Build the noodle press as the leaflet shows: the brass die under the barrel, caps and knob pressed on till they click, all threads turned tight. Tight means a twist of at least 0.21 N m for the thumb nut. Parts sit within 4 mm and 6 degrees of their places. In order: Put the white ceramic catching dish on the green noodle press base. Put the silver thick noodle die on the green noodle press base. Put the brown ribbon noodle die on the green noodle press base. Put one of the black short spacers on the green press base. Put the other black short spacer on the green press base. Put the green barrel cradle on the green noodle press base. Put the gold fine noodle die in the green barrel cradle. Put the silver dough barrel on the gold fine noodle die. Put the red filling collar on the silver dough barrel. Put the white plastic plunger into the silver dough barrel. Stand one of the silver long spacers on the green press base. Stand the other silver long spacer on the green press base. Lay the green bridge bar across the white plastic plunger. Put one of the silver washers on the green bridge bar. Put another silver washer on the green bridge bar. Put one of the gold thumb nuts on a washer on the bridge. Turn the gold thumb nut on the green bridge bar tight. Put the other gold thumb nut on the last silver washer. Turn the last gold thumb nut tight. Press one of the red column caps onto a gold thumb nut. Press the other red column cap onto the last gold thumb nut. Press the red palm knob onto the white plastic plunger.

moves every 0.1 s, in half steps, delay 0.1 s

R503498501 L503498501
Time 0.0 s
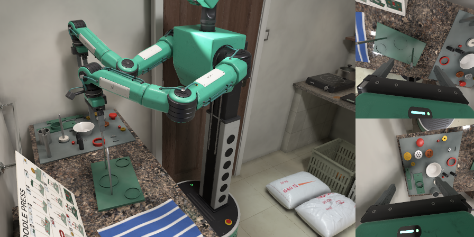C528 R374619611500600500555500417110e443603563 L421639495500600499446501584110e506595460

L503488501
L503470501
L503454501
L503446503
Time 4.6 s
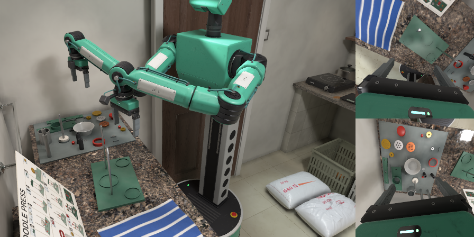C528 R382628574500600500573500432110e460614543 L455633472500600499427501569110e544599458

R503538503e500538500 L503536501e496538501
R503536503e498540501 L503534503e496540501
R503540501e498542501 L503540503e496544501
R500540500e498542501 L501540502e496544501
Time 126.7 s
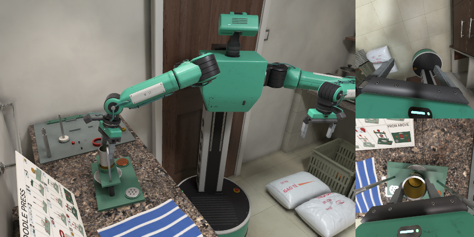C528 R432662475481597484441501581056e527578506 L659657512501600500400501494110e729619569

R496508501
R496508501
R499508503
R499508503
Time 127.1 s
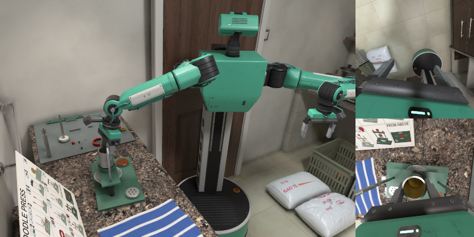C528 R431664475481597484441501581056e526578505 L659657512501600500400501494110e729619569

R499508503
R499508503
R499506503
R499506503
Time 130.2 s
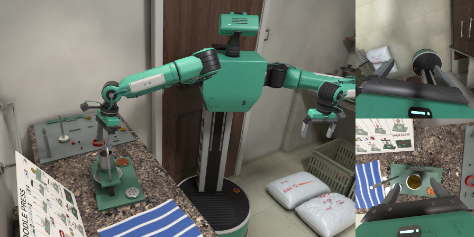C528 R430647476480597484441501581084e527572508 L659657512501600500400501494110e729619569

R418494553501502497500e425486501
R417522564503504497500e420492500
R427532575e427500500
R439532586501502497500
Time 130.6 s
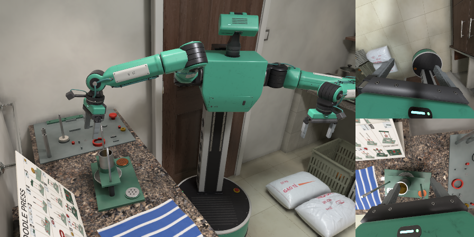C528 R414643487482597487443500582084e512568509 L659657512501600500400501494110e729619569

R452530593501502497500
R462530598502504499500
R471530601502504499500
R480528605
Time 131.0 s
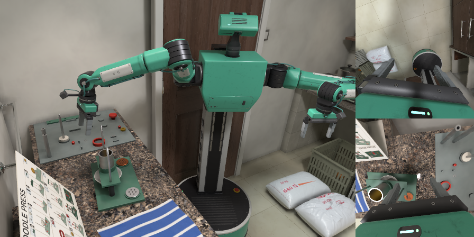C528 R403651506483598488444501583084e499567511 L659656512501600500400501494110e729619569

R493526605501502497500
R502526608
R508532605504502499500
R512544597504502499500e457492518
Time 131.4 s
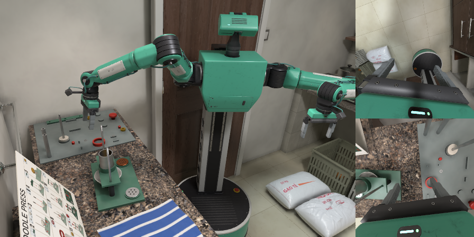C528 R400658532484598489445501584084e487563516 L659656512501600500400501494110e729619569

R511562582
R508580565501502497500
R506586546
R504580526
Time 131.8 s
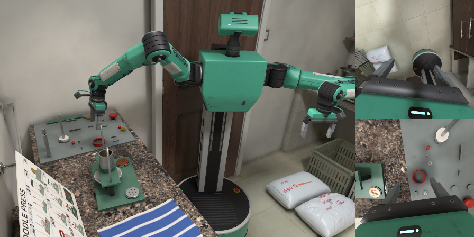C528 R402671546485598490446500584084e477563519 L659656512501600500400501494110e729619569

R502566514
R502548508
R502530506
hold
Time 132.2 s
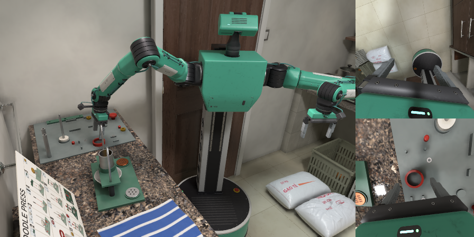C528 R403686550486599491446500584084e468569519 L659656512501600500400501494110e729619569

R501500502
hold
hold
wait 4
R501518497
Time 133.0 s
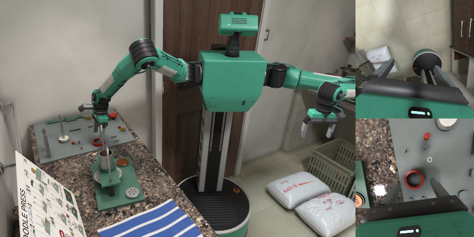C528 R403687550486599491446500584084e467570519 L659656512501600500400501494110e729619569

R500536494
R499542496
R498536501
R499520503
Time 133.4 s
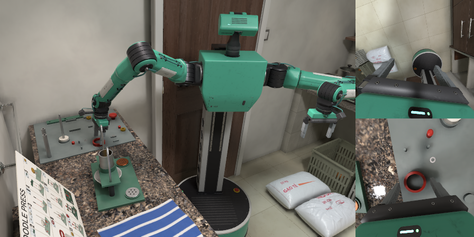C528 R403694549486599491446500584084e465574519 L659656512501600500400501494110e729619569

hold
hold
hold
hold
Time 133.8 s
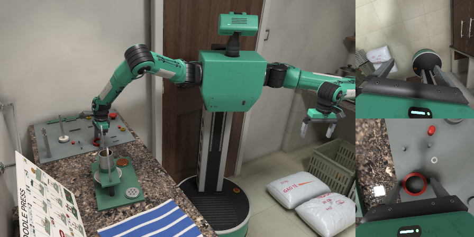C528 R402697549486599491446500584084e463575519 L659656512501600500400501494110e729619569

R501500502500500500460
R501500502500500500460
R501498502500500500460
R501498502500500500490
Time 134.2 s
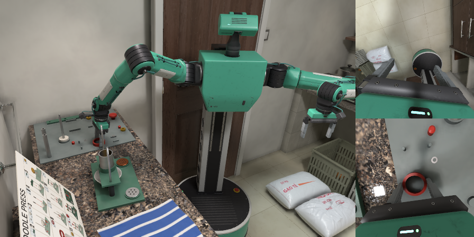C528 R402697549485599491446500584063e463575519 L659656512501600500400501494110e729619569

R501498502500500500490
R501498502500500500490
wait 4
R501480502e508484504
R499460496e520476502
R490452476
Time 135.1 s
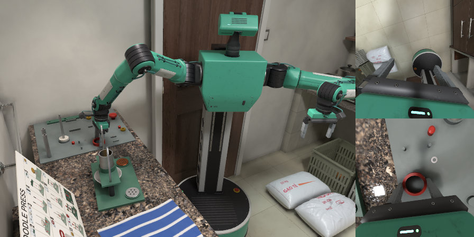C528 R402695549485599491447500585063e464574519 L659656512501600500400501494110e729619569

R481454452498502501500
R471460427500504500500
R462466413500504500500
R461466408500504500500
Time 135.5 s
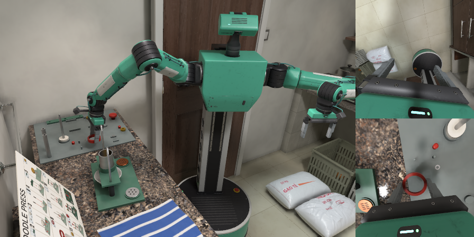C528 R399685539485599491448500585063e471572516 L659656512501600500400501494110e729619569

R463464409498504501500
R469464407498504501500
R475462405498504501500
R485460404498504501500
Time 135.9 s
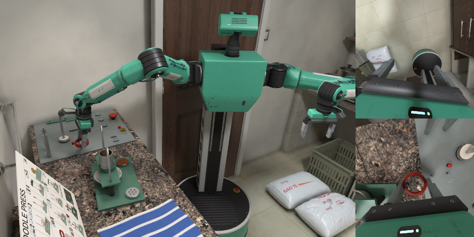C528 R391678518485599492451500587063e478577511 L659656512501600500400501494110e729619569

R493458406500504500500
R506456406500504500500
R519452408498504501500
R534450416499506503500
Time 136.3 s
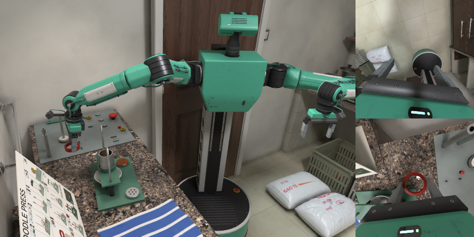C528 R389669496485599493453500588063e484581507 L659656512501600500400501494110e729619569

R547448422500506500500
R561448435500506500500
R572446450500506500500
R582444468500506500500
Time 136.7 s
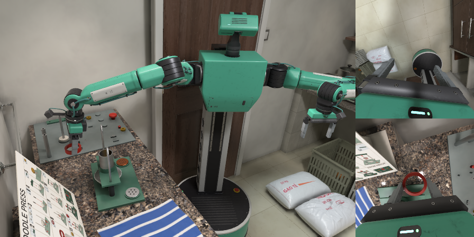C528 R399658479484599493458499591063e495581504 L659656512501600500400501494110e729619569

R589448485500506500500
R596458499
R594472506499504498500e588480512
R576506508501506497500e568496508
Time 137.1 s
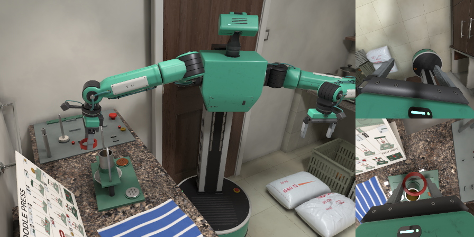C528 R422647475483598494461499592063e520574506 L659657512501600500400501494110e729619569

R552536507502504499500
R526546502
R507538502
R499522503
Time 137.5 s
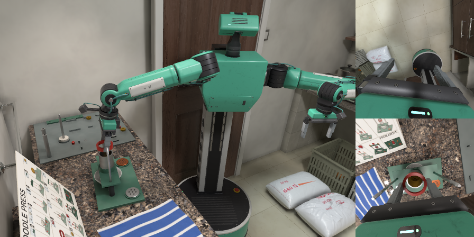C528 R432653475483598495464499593063e526577506 L659657512501600500400501494110e729619569

R499506504
hold
hold
hold
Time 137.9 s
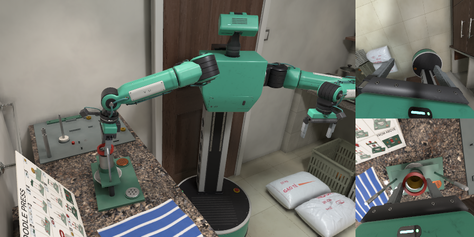C528 R432655476483598495464499593063e526578506 L659656512501600500400501494110e729619569

hold
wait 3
R497500503
hold
hold
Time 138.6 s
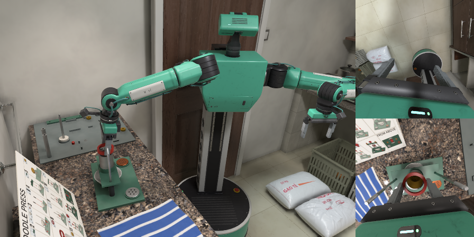C528 R432655476483598495464499593063e526578506 L659657512501600500400501494110e729619569

hold
R497500503
R496504501
R496508501
R497508503
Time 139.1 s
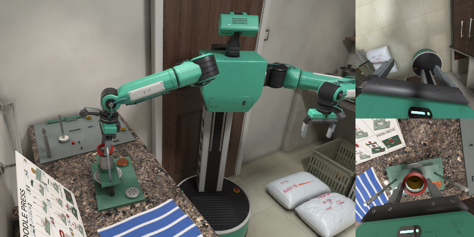C528 R431656476483598495464499593063e526578506 L659657512501600500400501494110e729619569

R497508503
R499508503
R499508503
R499508503
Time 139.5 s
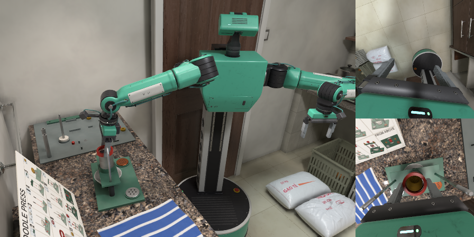C528 R431658476483598495464499593063e525579505 L659657512501600500400501494110e729619569

R499510503
R499500503
hold
hold
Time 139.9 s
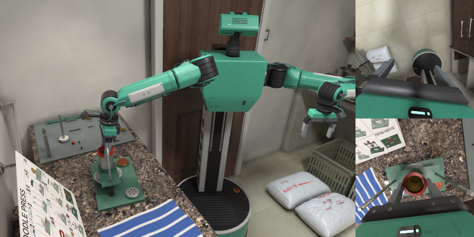C528 R431658476483598494464500593063e525579505 L659657512501600500400501494110e729619569

hold
hold
hold
hold
R498502501
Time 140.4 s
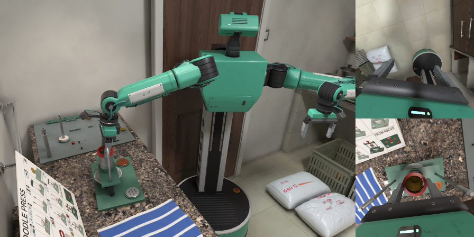C528 R431658476483598494464499593063e525579505 L659657512501600500400501494110e729619569

R498504501
R497506503
hold
hold
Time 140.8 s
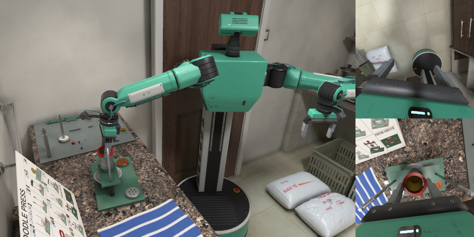C528 R431658476483598494464499593063e525579505 L659656512501600500400501494110e729619569

R498498501
R500494500
hold
hold
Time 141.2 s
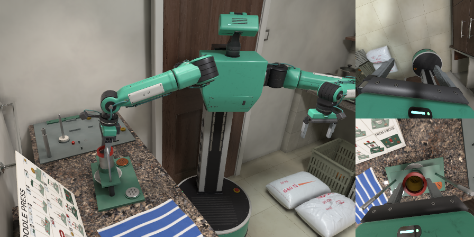C528 R431658475483598495464499593063e526579505 L659657512501600500400501494110e729619569

hold
hold
hold
R499502503
R499506503
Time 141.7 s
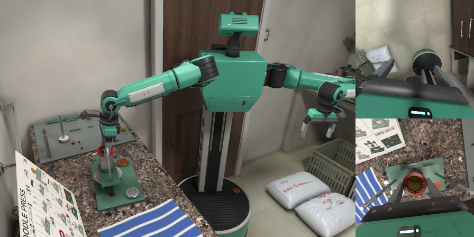C528 R431657476483598495464499593063e526579505 L659656512501600500400501494110e729619569

R499508503
R499508503
R499508503
R499506503
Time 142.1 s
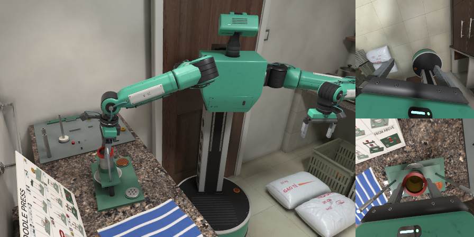C528 R431659475483598495464499593063e526580505 L659657512501600500400501494110e729619569

R499506503
R499508503
hold
hold
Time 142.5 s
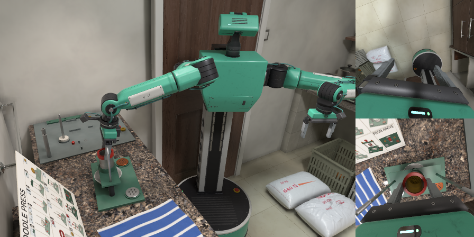C528 R431660475483598494464499593063e525580504 L659657512501600500400501494110e729619569

hold
R499504503502500499517
hold
hold
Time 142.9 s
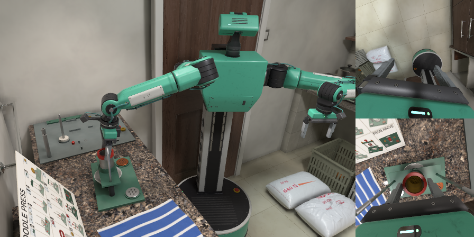C528 R431661476483598495464499593079e525581504 L659657512501600500400501494110e729619569

hold
R499486503
R499468503
R499446503
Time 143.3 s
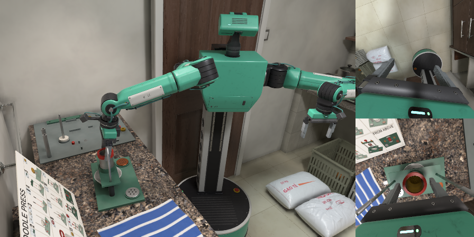C528 R431659475483598495464499593080e525581504 L659657512501600500400501494110e729619569

R497428503
R490414509499500498500
R481404521499502496500
R464418539501502496500
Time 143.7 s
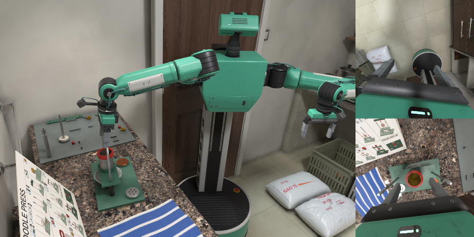C528 R430643477484599495464499593080e526574507 L659657512501600500400501494110e729619569

R445446559502502493500e446462515
R432478572503504491500e428470512
R425504576503504491500
R424520578502502493500
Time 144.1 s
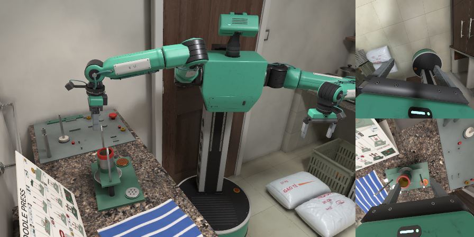C528 R418633490489599497466499594080e515565511 L659657512501600500400501494110e729619569

R426524578502502493500
R428524577502504493500
R428524579501504496500
R426524580501502496500
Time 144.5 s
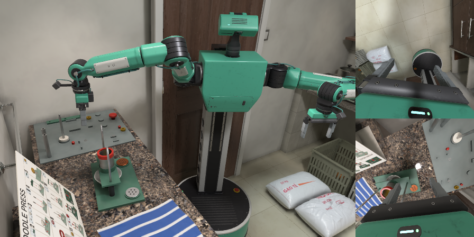C528 R402639506495600498468500595080e497564512 L659656512501600500400501494110e729619569

R426522578
R428522577501502497500
R428522577
R428524577
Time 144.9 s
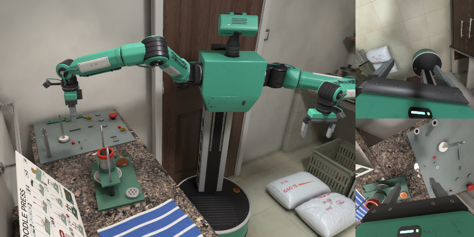C528 R384645525498600499469500595080e474567518 L659656512501600500400501494110e729619569

R428524577499500498500e417512536
R428522577501500497500e416516541
R428522577
R434520571500502500500
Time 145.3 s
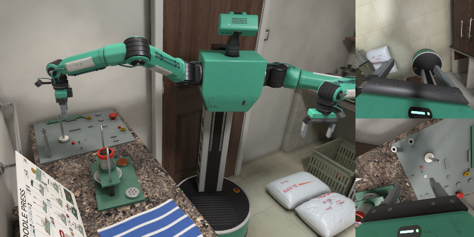C528 R369650539500600500469500595080e460569525 L659656512501600500400501494110e729619569

R442516562
R453514550
R468510537500500500500
R482504524
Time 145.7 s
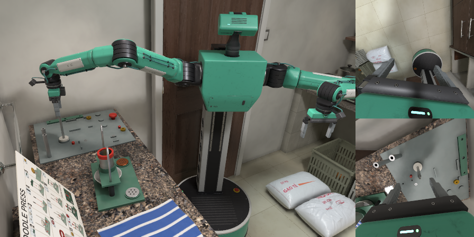C528 R357654551500600500470500595080e446574534 L659656512501600500400501494110e729619569

R493500511
hold
R503496501
hold
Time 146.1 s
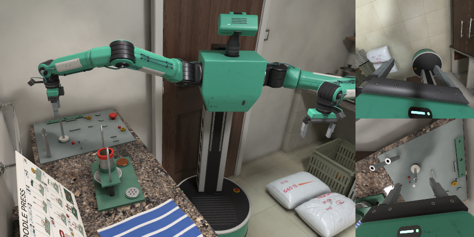C528 R355654553500600500470500595080e443575536 L659656512501600500400501494110e729619569

hold
hold
R504496501
hold
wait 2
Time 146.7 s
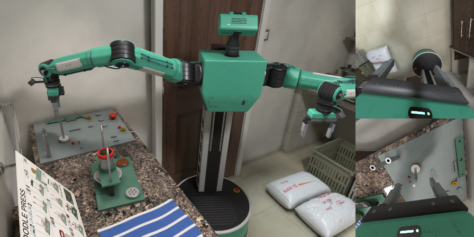C528 R356654553500600500470500595080e443575536 L659656512501600500400501494110e729619569

R504514507500500500460
R507530508500500500460
R509542508500500500470
R506548506
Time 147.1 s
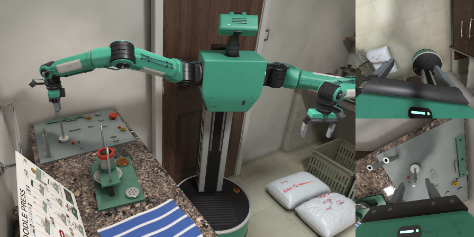C528 R356658553500600500470500595046e443576535 L659656512501600500400501494110e729619569

R504550505
R503546503
R503538501
R501528502
